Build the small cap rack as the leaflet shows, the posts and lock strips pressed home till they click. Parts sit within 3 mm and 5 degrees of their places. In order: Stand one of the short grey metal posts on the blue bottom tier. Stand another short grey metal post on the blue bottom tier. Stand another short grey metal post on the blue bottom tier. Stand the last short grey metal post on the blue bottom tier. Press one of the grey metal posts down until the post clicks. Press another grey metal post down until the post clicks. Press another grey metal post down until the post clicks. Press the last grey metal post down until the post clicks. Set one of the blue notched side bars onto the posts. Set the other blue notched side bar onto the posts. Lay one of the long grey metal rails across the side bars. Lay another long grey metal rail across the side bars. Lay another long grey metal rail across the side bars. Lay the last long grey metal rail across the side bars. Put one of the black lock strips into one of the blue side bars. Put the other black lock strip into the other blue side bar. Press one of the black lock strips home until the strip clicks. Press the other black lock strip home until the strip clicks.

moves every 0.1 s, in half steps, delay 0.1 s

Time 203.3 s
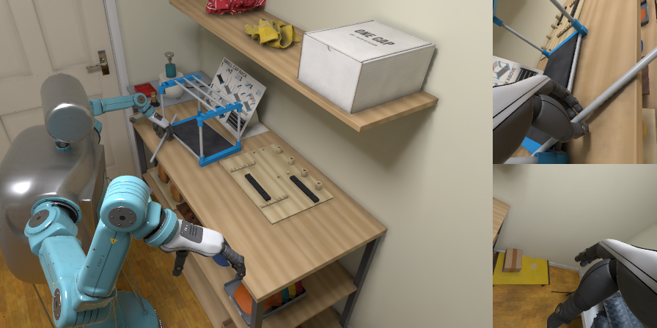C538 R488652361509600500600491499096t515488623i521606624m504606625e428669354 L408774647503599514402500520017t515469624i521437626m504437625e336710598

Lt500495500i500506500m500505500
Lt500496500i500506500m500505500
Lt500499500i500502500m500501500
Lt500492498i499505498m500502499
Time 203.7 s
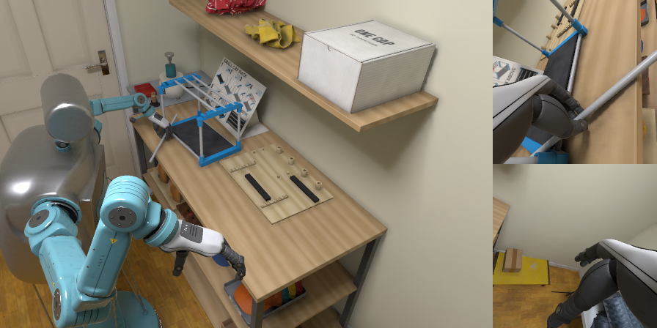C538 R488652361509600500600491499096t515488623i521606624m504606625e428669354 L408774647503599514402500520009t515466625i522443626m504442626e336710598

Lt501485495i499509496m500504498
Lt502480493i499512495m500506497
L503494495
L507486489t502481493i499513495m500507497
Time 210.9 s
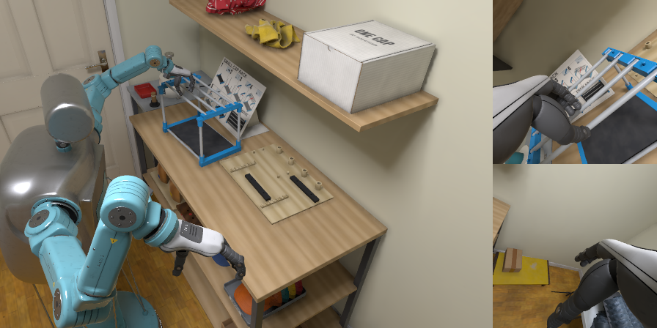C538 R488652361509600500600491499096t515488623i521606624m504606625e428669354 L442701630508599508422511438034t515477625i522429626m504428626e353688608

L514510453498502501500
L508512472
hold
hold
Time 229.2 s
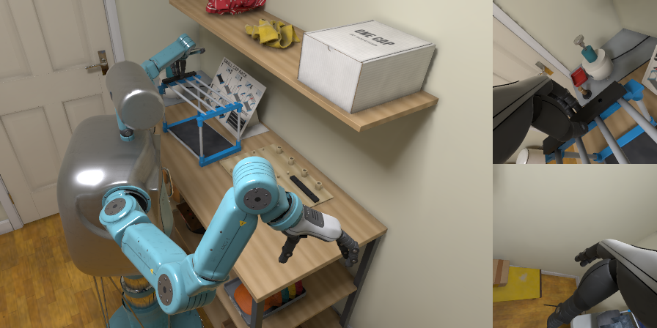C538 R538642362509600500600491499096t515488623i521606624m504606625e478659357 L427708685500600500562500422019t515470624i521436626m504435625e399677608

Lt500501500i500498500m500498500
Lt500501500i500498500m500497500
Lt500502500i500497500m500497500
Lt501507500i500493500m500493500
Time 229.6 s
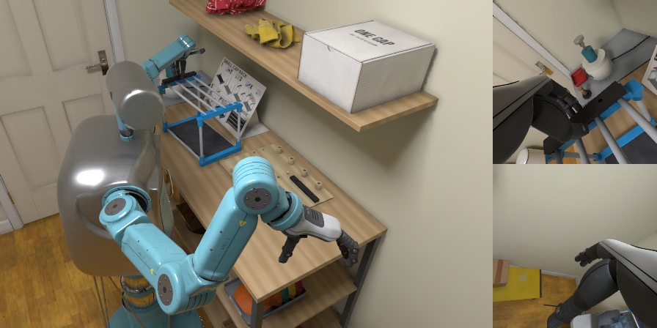C538 R538642362509600500600491499096t515488623i521606624m504606625e478659357 L427708685501600500562500422023t514472625i521434626m504433625e399677608

Lm500495500
hold
hold
hold
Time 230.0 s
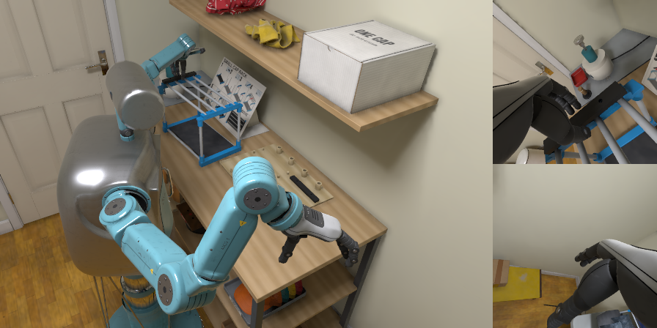C538 R538642362509600500600491499096t515488623i521606624m504606625e478659357 L427708685501600500562500422036t515479625i521428626m504427625e399677608

Li500501500
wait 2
L500480500t500499500m500501500
L501462497500504500500
L508460493500516500500
L518470486503526501500
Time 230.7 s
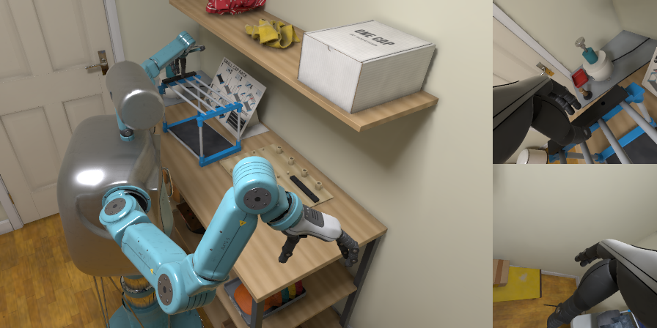C538 R538642362509600500600491499096t515488623i521606624m504606625e478659357 L427704685501600500562500421035t515479625i521428626m504428625e400677609

L531476473503532501500
L544478460503536501500
L557480450501536502500
L567484442501536502500
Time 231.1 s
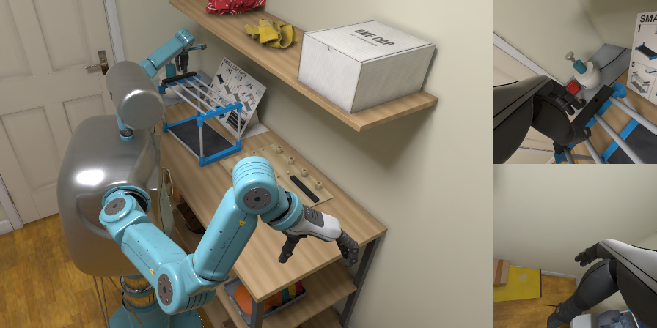C538 R538642362509600500600491499096t515488623i521606624m504606625e478659357 L434698679500600502540502408035t515478625i521428626m504428625e395678607

L576488435502536499500
L579492432502536499500
L580496430500534500500
L582500429500530500500
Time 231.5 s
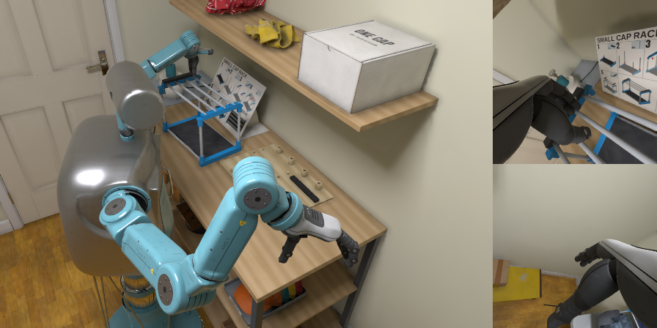C538 R538642362509600500600491499096t515488623i521606624m504606625e478659357 L450696665500600504514504401035t515478625i521428626m504428625e395678607

L582504429502528499500
L580506430502528499500
L580508430500528500500
L580512430500526500500
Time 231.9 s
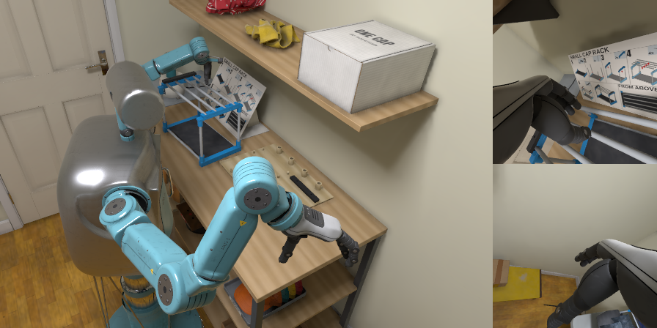C538 R538642362509600500600491499096t515488623i521606624m504606625e478659357 L467696650501600506493506400035t515478625i521428626m504428625e399676608

L580514430500526500500
L580516430500524500500
L580516430502524499500
L578518430502522499500
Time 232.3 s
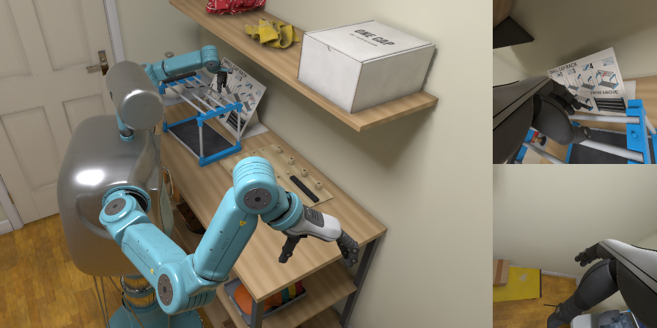C538 R538642362509600500600491499096t515488623i521606624m504606625e478659357 L484699635501600506475506403035t515478625i521428626m504428625e409674610

L578522430499522498500
Re501500502 L578524430499522498500e554486499
L579524432502522499500
L579524434502520499500
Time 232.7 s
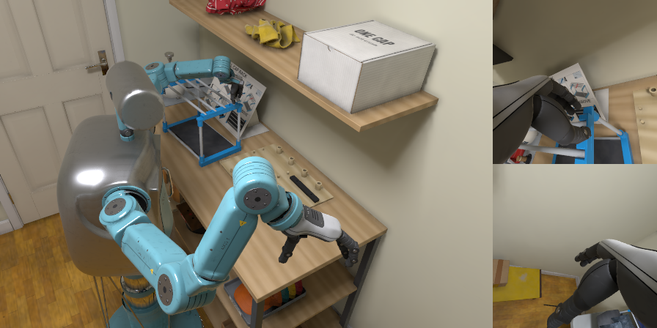C538 R538642362509600500600491499096t515488623i521606624m504606625e478659358 L499704622503600506462507408035t515478625i521428626m504428625e417673609

L579530432500520500500
L577532433499520498500
L576532435499520498500
L576534435501520497500
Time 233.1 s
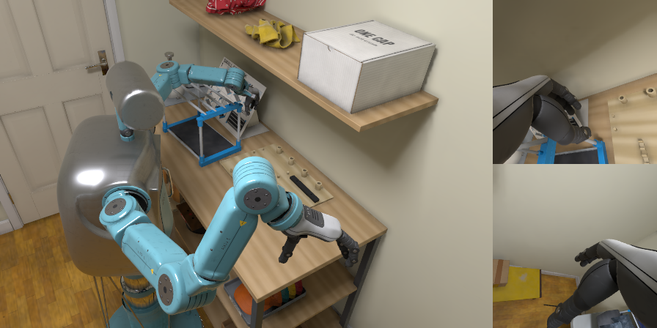C538 R538642362509600500600491499096t515488623i521606624m504606625e478659358 L515709608504600507449508414035t515478625i521428626m504428625e432671607

L578538435501518497500
L578540437502518499500
L576542437500518500500e567506468
L574544438499518498500e564506464
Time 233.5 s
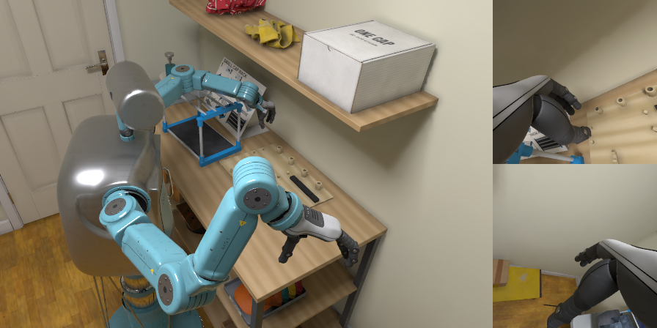C538 R538642362509600500600491499096t515488623i521606624m504606625e478659358 L532717594505600507438509422035t515478625i521428626m504428625e447672602

L573546440501516497500
L574550442501516497500
L572556443499516498500
L570558444499516498500
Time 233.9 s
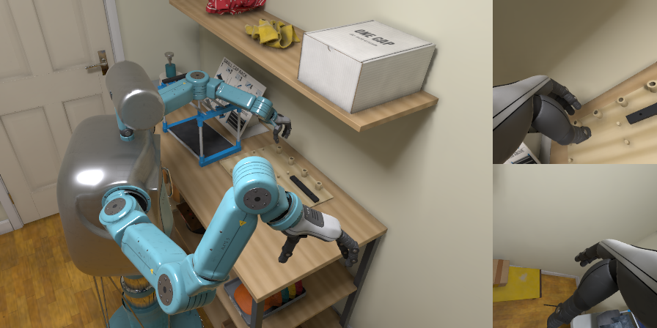C538 R538642362509600500600491499096t515488623i521606624m504606625e478659357 L549729579507600507428509432035t515478625i521428626m504428625e464677591

L567562447502516499500
L566566451502516499500
L563572454499514498500e547536436
L558578458499514498500e542538434
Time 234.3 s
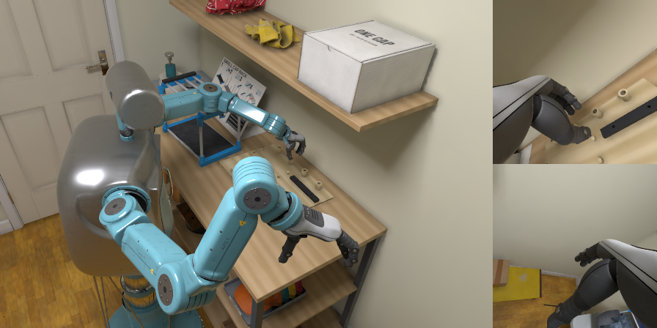C538 R538642362509600500600491499096t515488623i521606624m504606625e478659357 L564742568507600506420509440035t515478625i521428626m504428625e475684577

L548586466501512497500
L537588473501510497500
L524578484499508498500
L511560494499506498500
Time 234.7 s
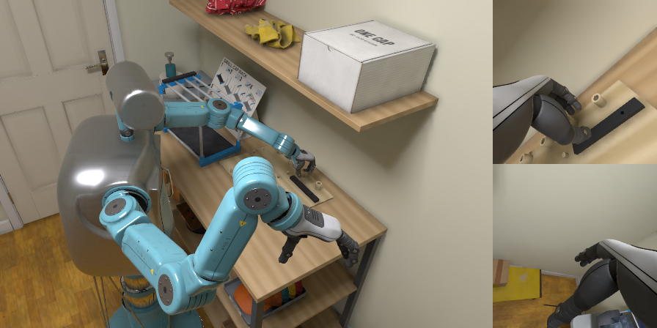C538 R538642362509600500600491499096t515488623i521606624m504606625e478659358 L573760561508600506416510447035t515478625i521428626m504428625e481694564

L504534501
L501512502
hold
hold
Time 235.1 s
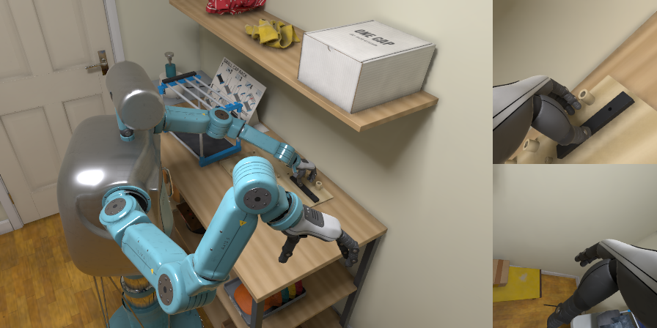C538 R538642362509600500600491499096t515488623i521606624m504606625e478659358 L574766561509599505415510449035t515478625i521428626m504428625e481697562

hold
L500508500
L500518500
L500530500
L500534500
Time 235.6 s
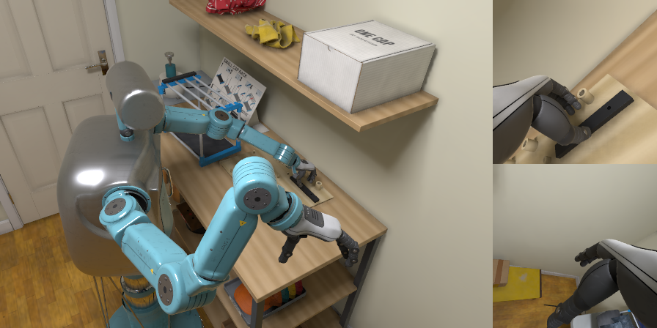C538 R538642362509600500600491499096t515488623i521606624m504606625e478659358 L574768561509599505415510449035t515478625i521428626m504428625e481698561

L500528500
L500520500
hold
L500504500
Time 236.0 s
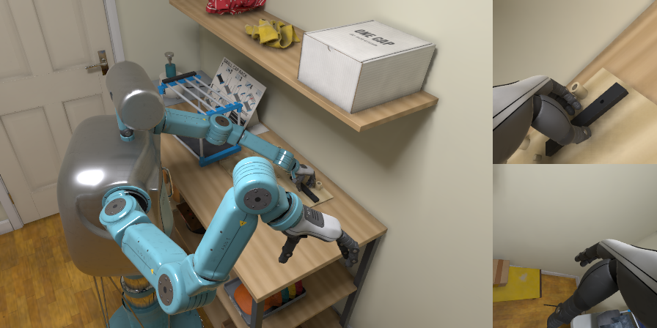C538 R538642362509600500600491499096t515488623i521606624m504606625e478659358 L574774561509599505415510449035t515478625i521428626m504428625e481702557

hold
Lt500494500i500507500m500505500
hold
Li500508500m500505500
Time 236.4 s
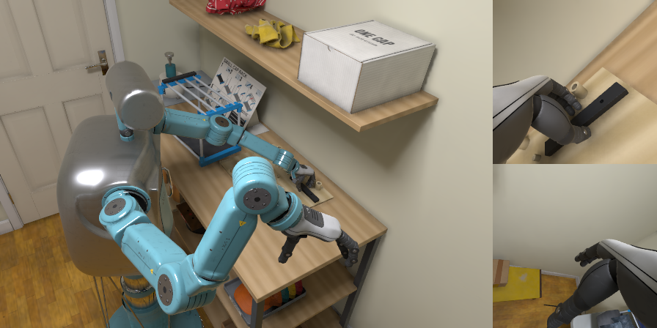C538 R538642362509600500600491499096t515488623i521606624m504606625e478659358 L574774561509599505415510449030t515476625i521431626m504431625e481702557

Lt500494500i500507500m500505500
Lt500494500i500507500m500505500
Lt500499499i500503499m500505500
Lt500496499i499505499m500501500
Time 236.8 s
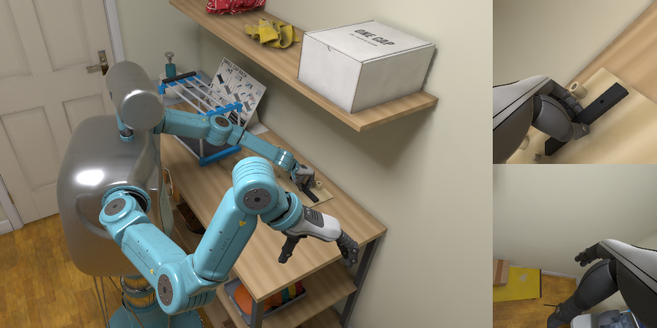C538 R538642362509600500600491499096t515488623i521606624m504606625e478659358 L574774561509599505415510449021t515473625i522438627m504437626e481702557

Lt501489497i499509497m500502499
Lt502481495i499513496m501504498
Lt502476492i499516494m501506497
L500498500t502477493
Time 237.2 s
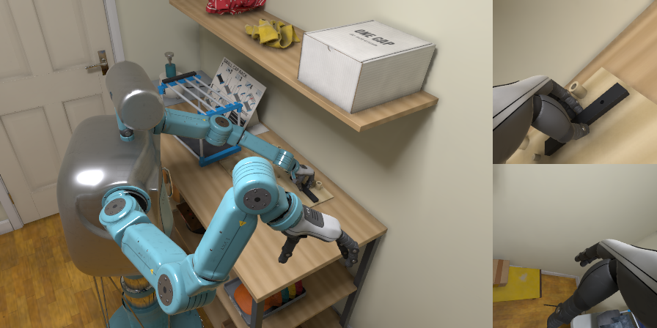C538 R538642362509600500600491499096t515488623i521606624m504606625e478659358 L574774561509599505415510449019t515472625i521439626m504437625e481702557

L500490500
L500484500
L500480500
L500484500
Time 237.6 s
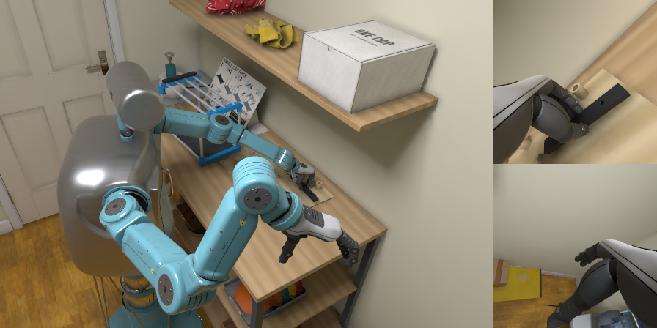C538 R538642362509600500600491499096t515488623i521606624m504606625e478659358 L574772561509599505415510449019t514472624i521439626m505437625e481701558

hold
hold
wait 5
L497474503500508500500e496476527
L492444507500518500500t504478494
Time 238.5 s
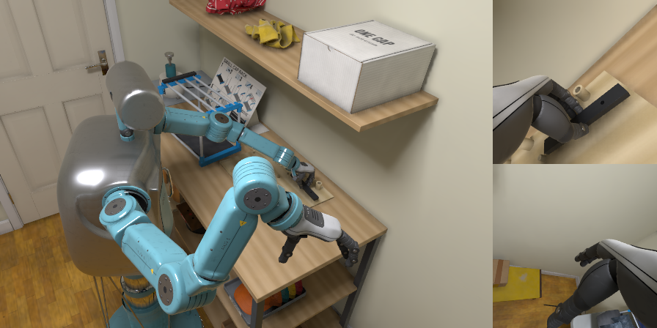C538 R538642362509600500600491499096t515488623i521606624m504606625e478659358 L574770560509599505414510449019t514472624i521439626m505437625e481698562

L480420515500526500500
L467412521499532503500
L455408529499536503500
L444414535498538501500
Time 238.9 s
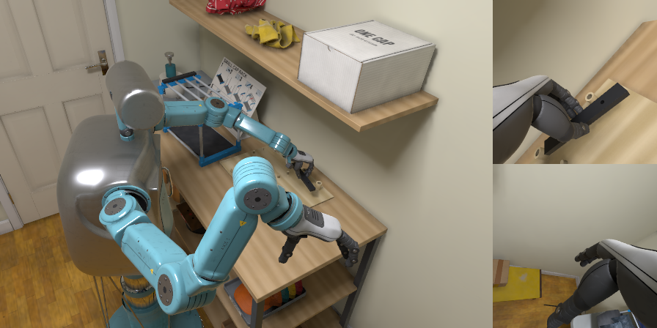C538 R538642362509600500600491499096t515488623i521606624m504606625e478659357 L569753564509599504406510467019t515472625i521439626m505437625e472687580

L435420538498538501500e427450585
L427426541498536501500e420454577
L423434542499536503500e417466567
L419440543499534503500e414474558
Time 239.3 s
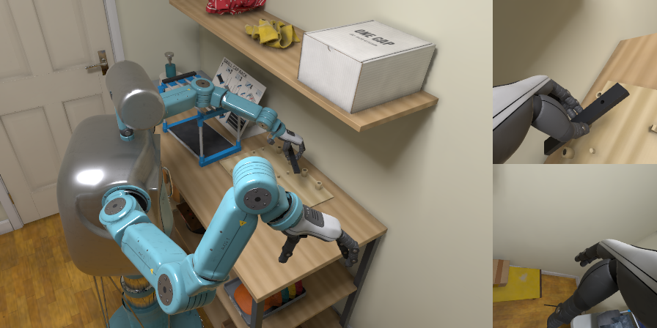C538 R538642362509600500600491499096t515488623i521606624m504606625e478659357 L557739571510599501401510490019t515472625i521439626m505437625e460680593

L418444544498534501500e413480549
L416446544498532501500e411484542
L414450545499532503500e410490534
L412450546499532503500
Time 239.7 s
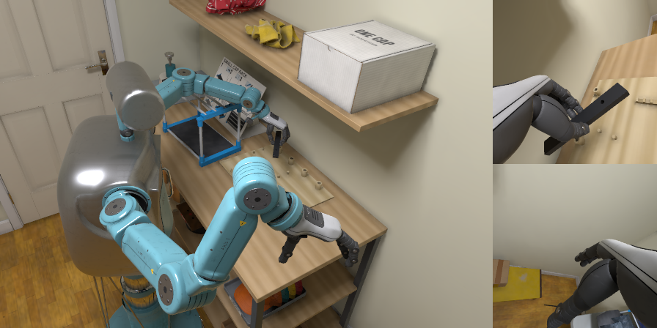C538 R538642362509600500600491499096t515488623i521606624m504606625e478659358 L540727580510600498401510514019t515472625i521439626m505438625e442676604

L412454546501530502500
L411458548500528500500
L411458550498528501500
L411460550499528503500
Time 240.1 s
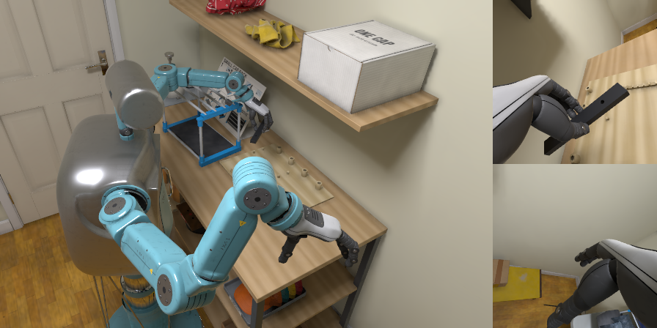C538 R538642362509600500600491499096t515488623i521606624m504606625e478659357 L519717591509600496407509537019t515472625i521439626m505438625e420675609

L412460552499528503500
L412462554499528503500
L411464556498528501500
L411468556500528500500
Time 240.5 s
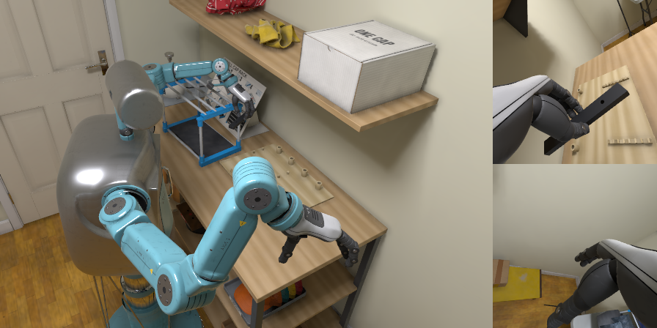C538 R538642362509600500600491499096t515488623i521606624m504606625e478659357 L500709602507600494417509555019t515472625i521439626m505438625e408675609

L416472557500530500500
L421476553499530503500
L440492543499526503500e492506501
L463508527500520500500e498506501
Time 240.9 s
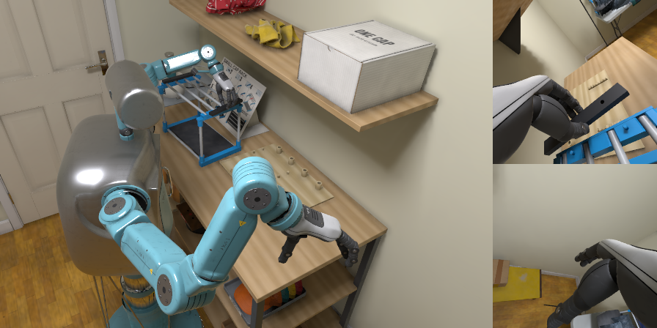C538 R538642362509600500600491499096t515488623i521606624m504606625e478659357 L485704612506600493428509569019t515472625i521439626m505438625e403675609

L482510514500512500500e501504502
Le503500501
hold
L500500500501500502500
